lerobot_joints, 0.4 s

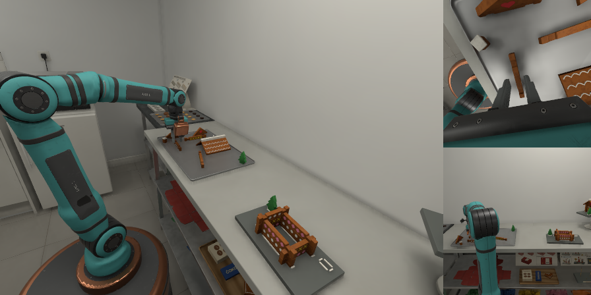R joints -5 -14 116 0 77 120, 511 41 47, 0 0 -100, 91 -42 1, 28. Camera -132 -738 473, 73 54 -42, 62 -79 5
{"j1.pos": -5.3, "j2.pos": -13.6, "j3.pos": 116.3, "j4.pos": -0.3, "j5.pos": 76.9, "j6.pos": 120.2, "grip.pos": 25}

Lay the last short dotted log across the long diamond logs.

{"j1.pos": -5.2, "j2.pos": -13.5, "j3.pos": 116.4, "j4.pos": -0.2, "j5.pos": 76.8, "j6.pos": 120.1, "grip.pos": 25}
